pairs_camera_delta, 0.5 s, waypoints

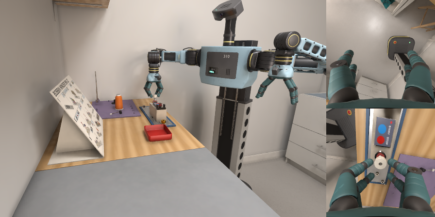R -58 -86 1234, -2 96 28, -90 11 -43, 30, tips 19 -23 131, 19 23 131, -19 23 131, -19 -23 131. L 465 -46 827, -2 96 29, -71 -22 67, 112, tips 19 66 131, 19 -66 131, -19 -66 131, -19 66 131. Base. Camera 406, 2 -96 -29

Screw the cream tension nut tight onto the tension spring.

R: position x=-4 y=+1 z=-3 rotation rx=+0.4 ry=-14.8 rz=-4.4 grip=-23 thumb thumb_x=+0 thumb_y=+6 thumb_z=+0 index index_x=+0 index_y=-7 index_z=+0 middle middle_x=+0 middle_y=-7 middle_z=+0 ring ring_x=+0 ring_y=+5 ring_z=-1 | L: position x=+0 y=+0 z=+0 | base forward=+0 left=+0 turn_left=+0.0
